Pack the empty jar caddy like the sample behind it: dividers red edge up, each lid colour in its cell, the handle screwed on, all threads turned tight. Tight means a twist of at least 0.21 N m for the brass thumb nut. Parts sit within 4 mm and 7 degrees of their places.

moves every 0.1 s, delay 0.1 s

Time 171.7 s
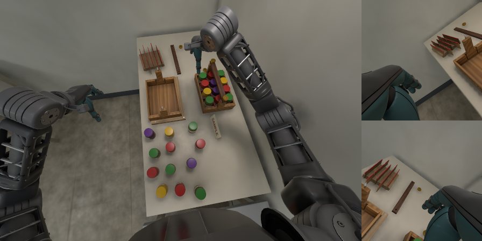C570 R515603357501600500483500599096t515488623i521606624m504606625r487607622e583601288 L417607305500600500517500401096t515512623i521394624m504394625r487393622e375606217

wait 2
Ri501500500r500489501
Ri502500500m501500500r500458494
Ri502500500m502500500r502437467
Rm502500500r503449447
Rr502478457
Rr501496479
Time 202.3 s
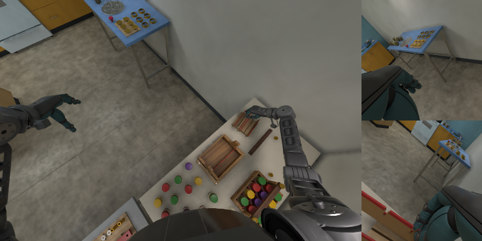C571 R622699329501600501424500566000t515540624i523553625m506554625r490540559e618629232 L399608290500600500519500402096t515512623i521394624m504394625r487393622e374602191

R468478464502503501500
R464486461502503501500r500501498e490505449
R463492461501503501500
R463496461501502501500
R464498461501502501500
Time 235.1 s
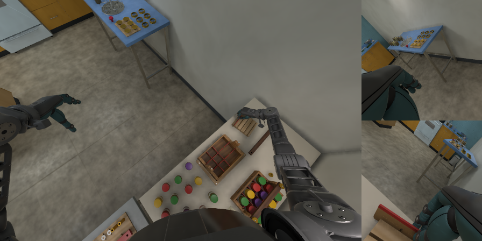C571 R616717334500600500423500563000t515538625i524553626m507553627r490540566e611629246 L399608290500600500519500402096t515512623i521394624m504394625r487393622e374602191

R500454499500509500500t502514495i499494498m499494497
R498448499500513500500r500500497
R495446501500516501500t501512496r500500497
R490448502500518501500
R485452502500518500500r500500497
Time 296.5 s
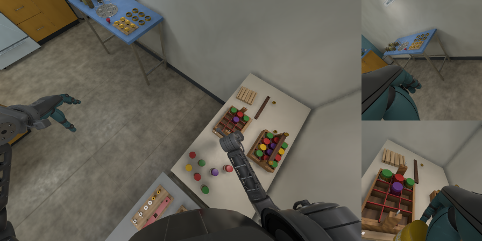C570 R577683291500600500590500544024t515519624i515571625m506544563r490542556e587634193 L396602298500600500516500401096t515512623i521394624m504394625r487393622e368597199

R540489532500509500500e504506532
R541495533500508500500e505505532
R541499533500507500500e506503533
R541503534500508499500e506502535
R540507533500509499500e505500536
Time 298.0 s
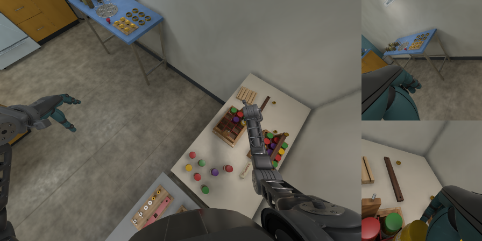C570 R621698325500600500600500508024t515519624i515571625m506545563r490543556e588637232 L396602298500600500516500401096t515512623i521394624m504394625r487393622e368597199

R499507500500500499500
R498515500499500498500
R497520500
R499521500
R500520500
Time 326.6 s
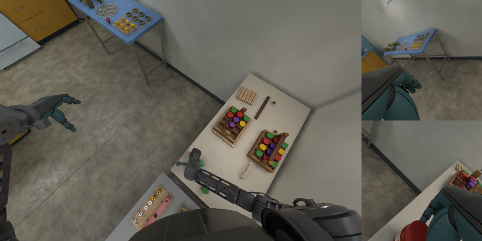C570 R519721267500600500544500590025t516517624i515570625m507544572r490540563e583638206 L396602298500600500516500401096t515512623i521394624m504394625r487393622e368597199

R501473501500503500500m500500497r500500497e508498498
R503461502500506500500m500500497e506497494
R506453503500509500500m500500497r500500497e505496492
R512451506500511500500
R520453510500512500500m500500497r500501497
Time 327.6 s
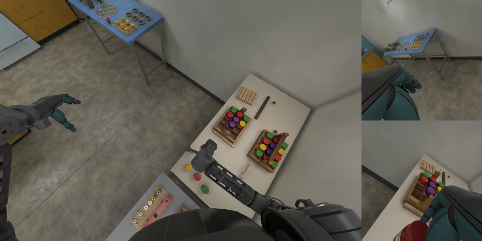C570 R537683276500600500572500570025t515517624i514569625m507544564r490542556e591635202 L396603298500600500516500401096t515512623i521394624m504394625r487393622e368597199

R545487523500513500500r499501499
R546491524500512499500
R547494524500511499500
R547497525500510500500e512496507
R547499525500510500500e512496509
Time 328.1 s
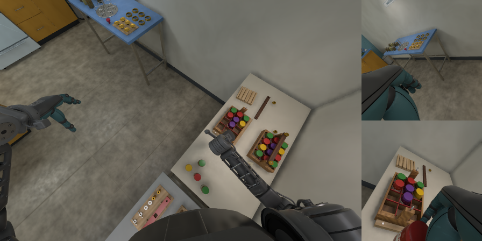C570 R562678289499600500585501552025t515517624i514569625m507545563r489543555e597633204 L396602298500600500516500401096t515512623i521394624m504394625r487393622e368597199

R547499525501510499500e510497510
R546499525501510499500e508497511
R546499524500510500500e506498512
R546501525500511500500e504499514
R546505524500511500500e503500517
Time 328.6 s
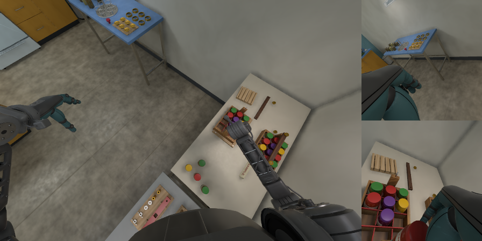C570 R590678303499600500594501533025t515517624i514569625m507545563r489543555e602631211 L396602298500600500516500401096t515512623i521394624m504394625r487393622e368597199

R545511524500512500500e501501519
R543518523500513500500e498503520
R535525519500512499500e494504520
R524533513500511499500e491505516
R513533507501508500500
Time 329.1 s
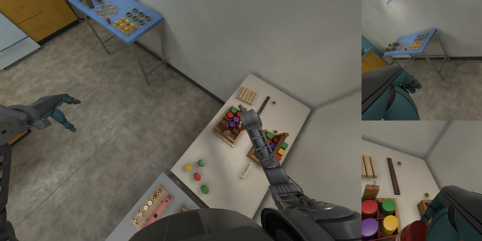C570 R609687313500600499599500513025t515517624i514569625m507545563r489543555e601632219 L396602298500600500516500401096t515512623i521394624m504394625r487393622e368597199

R504527502501504500500
R500516500
R499507500
R500501501500500500500
R500499500
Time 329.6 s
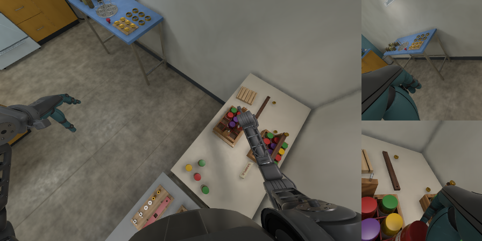C570 R611698314500600500600500508025t515517624i514569625m507545563r489543555e598634223 L396602298500600500516500401096t515512623i521394624m504394625r487393622e368597199

hold
R499503500
R499510500499500499500
R498517500498500499500
R499521500
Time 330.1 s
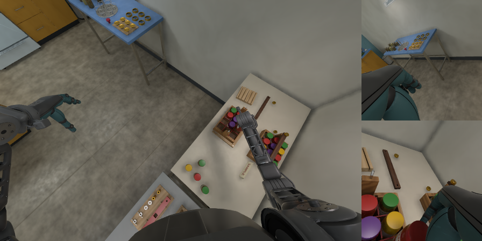C570 R611702314501600499600500508025t515517624i514569625m507545563r489543555e596635224 L396602298500600500516500401096t515512623i521394624m504394625r487393622e368597199

R500521500
R500517500
R500516500t501528493
R500520500
R500522500
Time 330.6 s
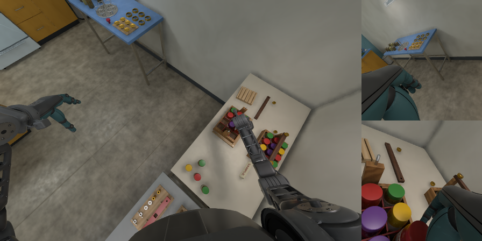C570 R611711314501600498600499508025t515517624i514569625m507545563r489543555e594636226 L396602298500600500516500401096t515512623i521394624m504394625r487393622e368597199

R499520501
R500514501
R500506500
hold
R500499500
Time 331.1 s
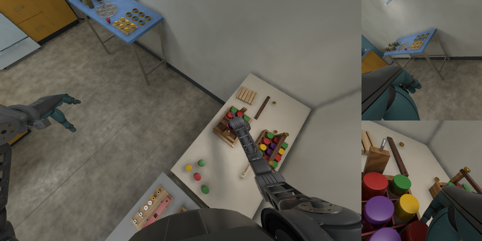C570 R611719314501600498600499508025t514517624i514569625m507545563r489543555e591636228 L396602298500600500516500401096t515512623i521394624m504394625r487393622e368597200

hold
R500500500t501514498i503487497
Rt501500500i500499500
Rt500498500i500502500
Rt500496500i499504500
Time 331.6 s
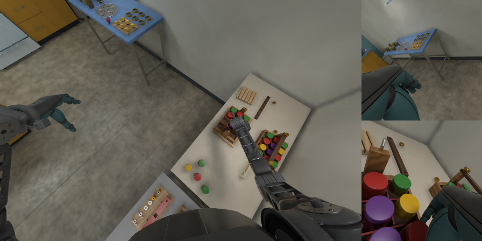C570 R611719314501600498600499508028t514515625i515571626m507545563r489543555e591636228 L396602298500600500516500401096t515512623i521394624m504394625r487393622e368597199

Rt500491500i500512500m500499503r500499503
Ri500512500m500500506r501498506
Rt501497500m500500506r501497507
Rt501502500i501502500m500500506r501499506
R500495500m500499505r500500504e505498499
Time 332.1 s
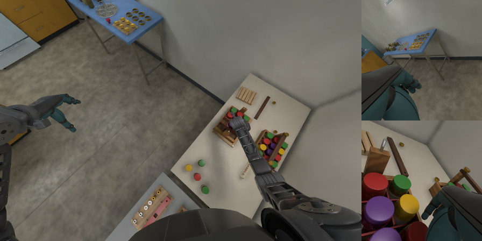C570 R611719314501600498600499508041t515508625i515584626m507544570r490540563e591636228 L396602298500600500516500401096t515512623i521394624m504394625r487393622e368597199

R500485500t500502500m500499504r500500503
R500472499500499500500
R497461497500496500500
R488458491500492500500
R476463482500489500500
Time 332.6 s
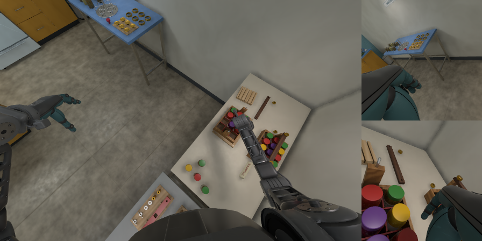C570 R609705314501600499599499512038t515510625i515583626m507543574r490540566e595635224 L396602298500600500516500401096t515512623i521394624m504394625r487393622e368597199

R465473474500487500500e512494469
R459483470500486500500e509493470
R456491469500486500500e504495472
R455496468500488500500e500497475
R455499468499489500500e497497478
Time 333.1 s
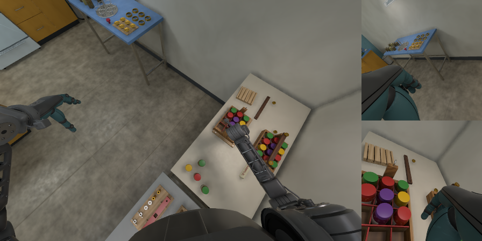C570 R587695298501600500593499537038t515510625i515583626m507543574r490540566e600632206 L396603298500600500516500401096t515512623i521394624m504394625r487393622e368597199

R456500469499489501500e496497480
R456501469500489501500e495498481
R456501468500490500500e495499483
R455501468500490500500e494499485
R456501469500489500500e493499487
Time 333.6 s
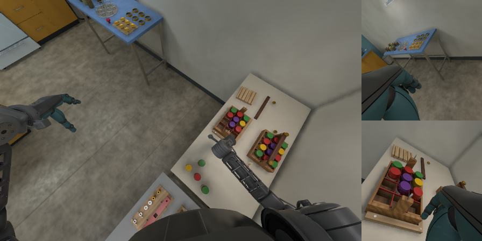C570 R565694283501600499585499553038t515510625i515583626m507543574r490540566e598631198 L396602298500600500516500401096t515512623i521394624m504394625r487393622e368597200

R456501469500489501500e491499487
R456500469500490501500e490500489
R455500469500490500500e489501490
R456501468500489500500e487502491
R456502468500489501500e487502492
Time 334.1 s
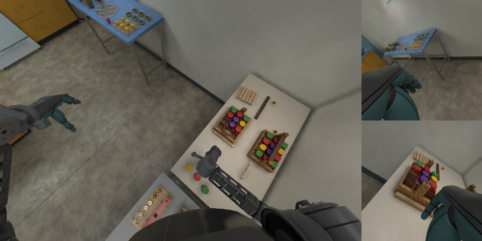C570 R541695266501600500573499568038t515510625i515583626m507543574r490540566e593631192 L396603298500600500516500401096t515512623i521394624m504394625r487393622e368597199

R456504469500488501500e486503494
R456509470500487500500e485504496
R458515471500486500500e485504498
R463523474499486501500e487504501
R472531480499488501500
